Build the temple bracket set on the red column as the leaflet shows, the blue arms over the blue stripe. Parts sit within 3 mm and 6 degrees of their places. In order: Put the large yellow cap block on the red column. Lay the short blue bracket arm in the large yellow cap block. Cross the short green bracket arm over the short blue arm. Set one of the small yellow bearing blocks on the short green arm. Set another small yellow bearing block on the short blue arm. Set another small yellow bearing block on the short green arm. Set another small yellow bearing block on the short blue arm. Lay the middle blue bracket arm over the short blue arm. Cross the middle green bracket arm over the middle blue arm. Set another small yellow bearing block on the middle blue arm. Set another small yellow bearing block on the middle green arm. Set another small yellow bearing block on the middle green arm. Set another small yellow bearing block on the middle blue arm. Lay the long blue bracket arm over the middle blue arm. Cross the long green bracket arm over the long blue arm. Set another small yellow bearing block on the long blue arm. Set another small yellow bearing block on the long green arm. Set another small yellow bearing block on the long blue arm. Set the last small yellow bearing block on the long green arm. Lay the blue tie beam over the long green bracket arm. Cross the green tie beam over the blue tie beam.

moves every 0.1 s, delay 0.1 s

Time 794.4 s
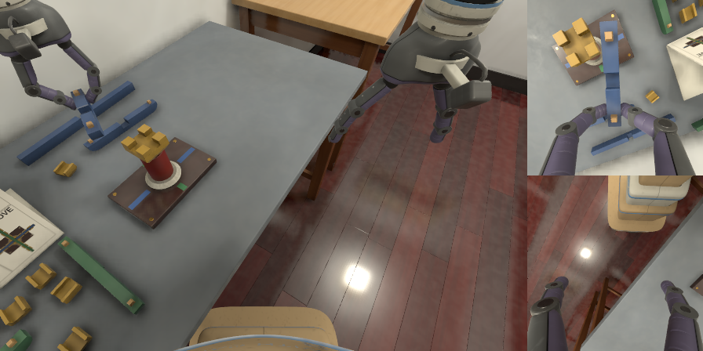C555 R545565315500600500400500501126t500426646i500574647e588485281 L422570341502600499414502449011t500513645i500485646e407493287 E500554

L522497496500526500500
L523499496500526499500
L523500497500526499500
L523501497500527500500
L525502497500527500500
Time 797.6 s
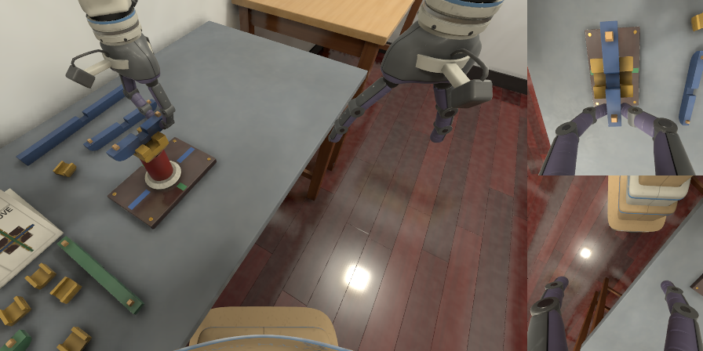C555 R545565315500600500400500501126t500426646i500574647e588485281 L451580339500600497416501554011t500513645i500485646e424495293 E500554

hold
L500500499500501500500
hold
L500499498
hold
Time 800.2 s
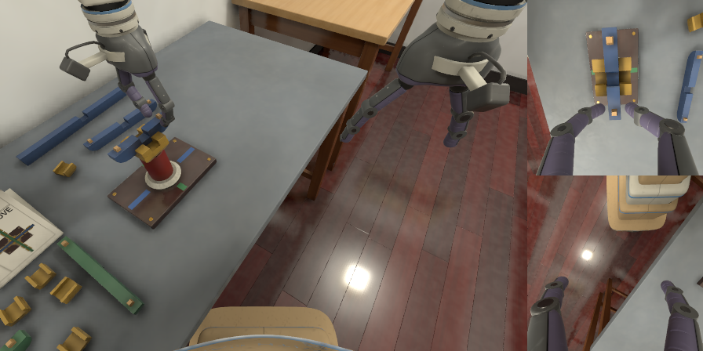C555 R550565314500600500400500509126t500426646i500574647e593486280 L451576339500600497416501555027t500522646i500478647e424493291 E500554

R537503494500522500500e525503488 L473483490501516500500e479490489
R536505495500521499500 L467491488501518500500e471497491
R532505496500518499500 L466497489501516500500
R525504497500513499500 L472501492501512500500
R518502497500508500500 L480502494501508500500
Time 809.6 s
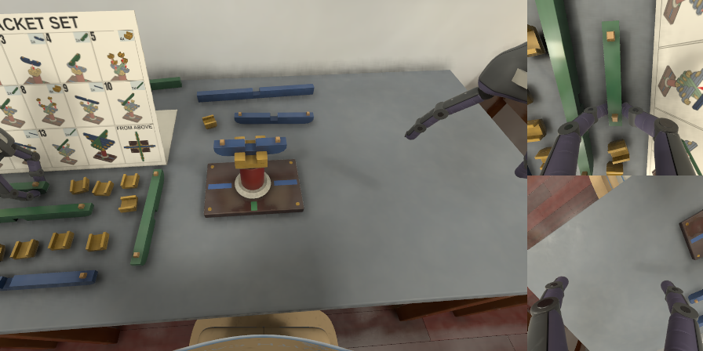C555 R574569311500600499413501550126t500426646i500574647e610489271 L382610323500600500495500600011t500514645i500487647e372519274 E500554

L501485499
L501482499
L501481499
L500482499
L501486499
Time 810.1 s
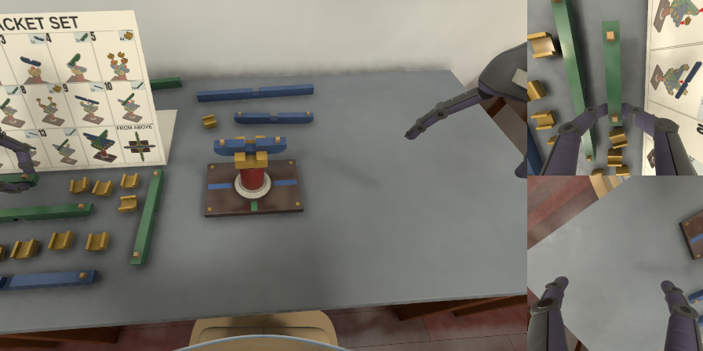C555 R574569311500600499413501550126t500426646i500574647e610489271 L382603323500600500495500600011t500514645i500487647e372516272 E500554

L501489499
hold
hold
hold
hold
L504496498
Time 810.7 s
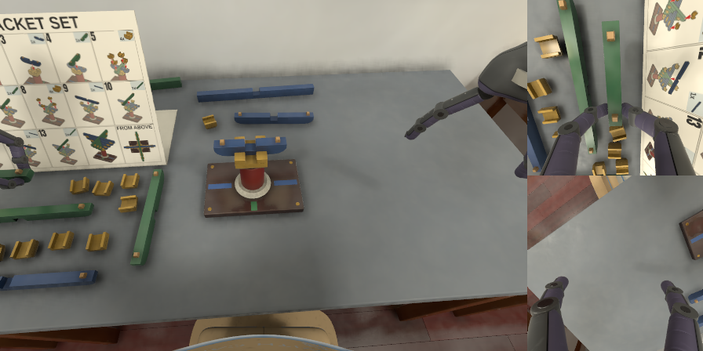C555 R574569311500600499413501550126t500426646i500574647e610489271 L382599323500600500495500600011t500514645i500487647e372514272 E500554

L509494498500502500500
L519489498500505500500
L529484498500509500500
L540478498500513500500
L547475496499516501500e519478511
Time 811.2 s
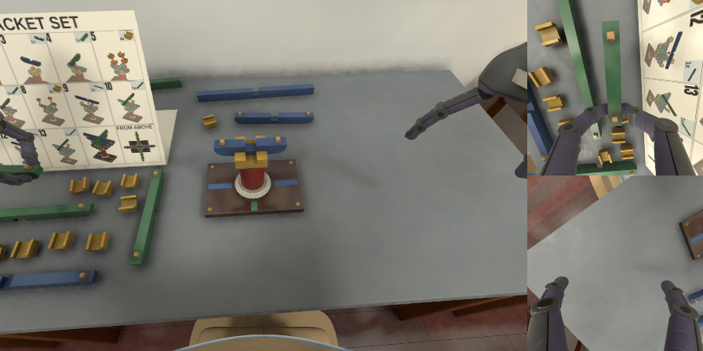C555 R574569311500600499413501550126t500426646i500574647e610489271 L391595322500600500504500600011t500514645i500487647e374512273 E500554

L551472495499519501500e524474512
L551471495499521500500e526473511
L550473495500522500500e529472509
L550474495500522500500e531473509
L549475494499522500500e531478509
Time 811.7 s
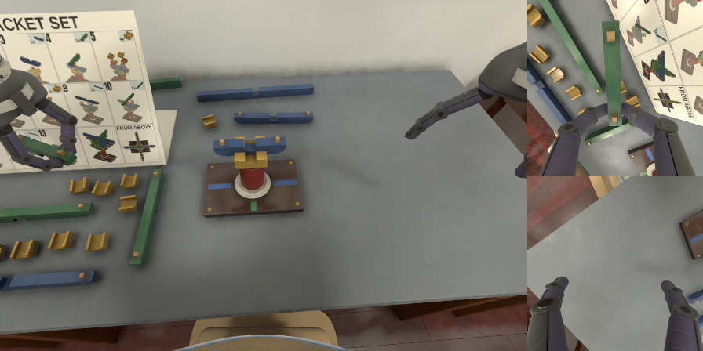C555 R574569311500600499413501550126t500426646i500574647e610489271 L417581320498600500540501592011t500514645i500487647e385499277 E500554

L548476494499523500500e531481509
L548478493500523500500e532484508
L549480493500523500500e533485507
L550482493500523500500e536486507
L550483494500523500500e539488506
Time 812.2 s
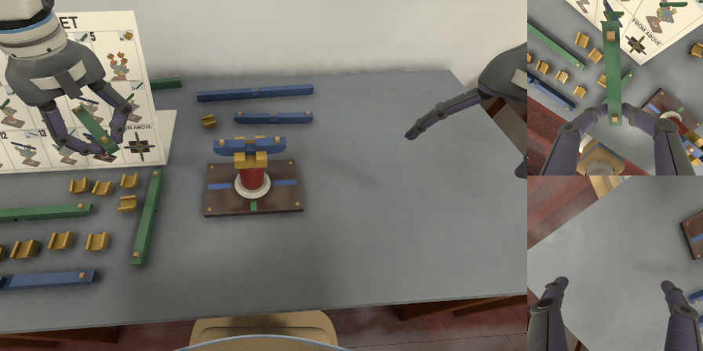C555 R574569311500600499413501550126t500426646i500574647e610489271 L443570317497600501574502568011t500514645i500487647e402489281 E500554

L552486495500523499500e541490505
L553490495500523500500
L554494495500522500500
L556499495500521500500
L554504497500519499500
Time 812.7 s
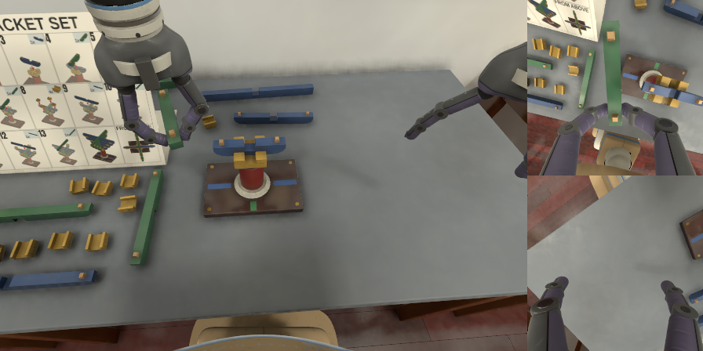C555 R574569311500600500413500550126t500426646i500574647e610489271 L474565315496600502596503528011t500514645i500487647e430483284 E500554

L552508498500517499500
L544510499501514499500
L533511499501510499500
L519511499501505499500
L508510499501502499500
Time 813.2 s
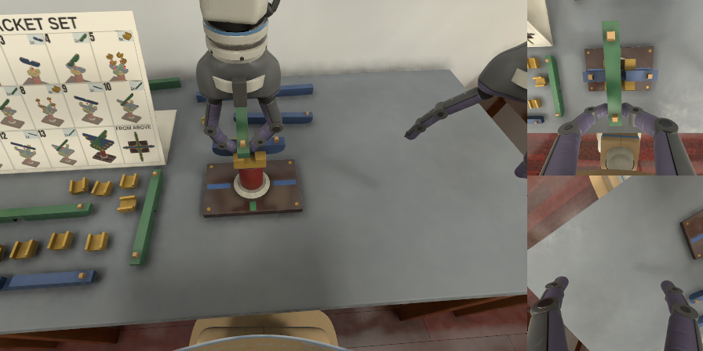C555 R573569311500600500413500550126t500426646i500574647e609489271 L494570314497600503600503507011t500514645i500487647e446487284 E500554

L501507499
L499504499
hold
hold
hold
hold
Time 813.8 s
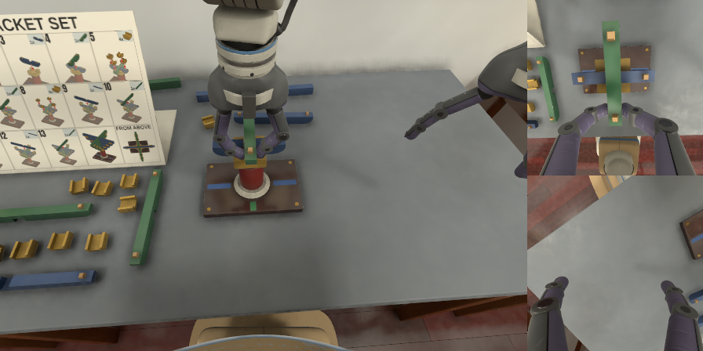C555 R574569311500600499413500550126t500426646i500574647e609489271 L495573314498600503600502506011t500514645i500487647e448489286 E500554

hold
L497499499
hold
hold
L499499499
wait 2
L498500498499500501500
L498502498
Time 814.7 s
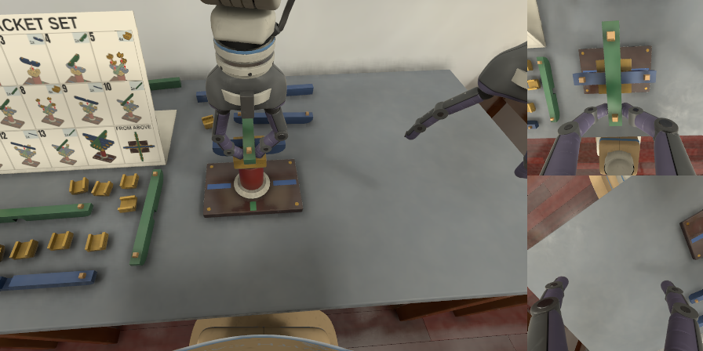C555 R574569311500600499413500550126t500426646i500574647e609489271 L495573315498600503600502506011t500514645i500487647e448489286 E500554

L499505499
L499506499
L499506499
L499504498
L499502498
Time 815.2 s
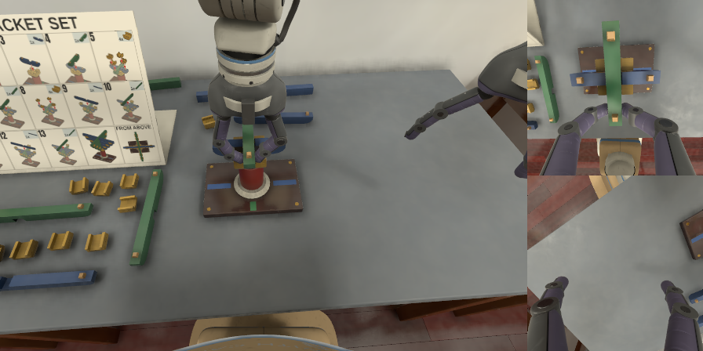C555 R574569311500600499413500550126t500426646i500574647e609489271 L494576314497600502600503506011t500514645i500487647e448490287 E500554

hold
L499499499500501500500
hold
hold
hold
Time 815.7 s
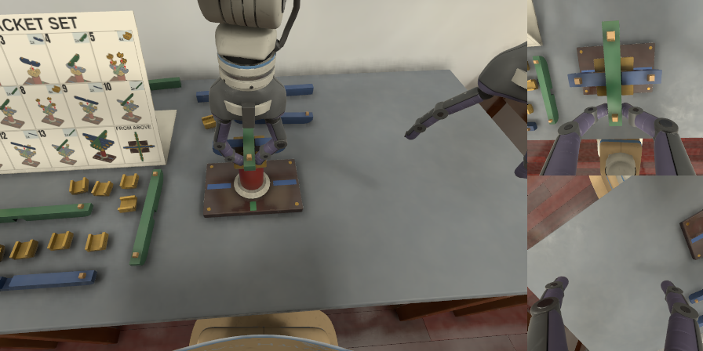C555 R574569311500600499413500550126t500426646i500574647e609489271 L494577314497600502600503505011t500514645i500487647e448491287 E500554

L499499499
L499500499
L499502499499500499500
L499503499
L499504499500499500500
L499504499
L499503498
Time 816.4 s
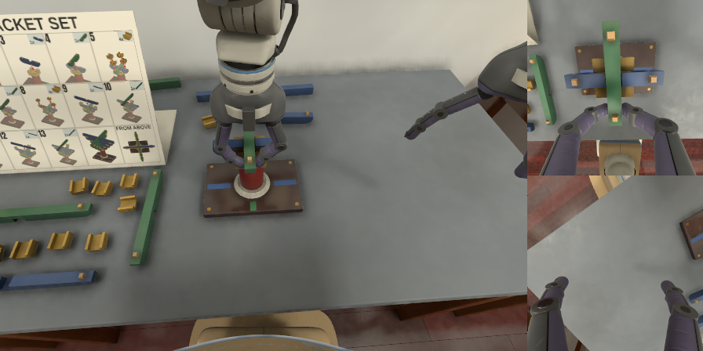C555 R574569311500600499413500550126t500426646i500574647e609489271 L495579314497600501600503506011t500514645i500487647e448492288 E500554

L499503498
hold
L499501499
hold
hold
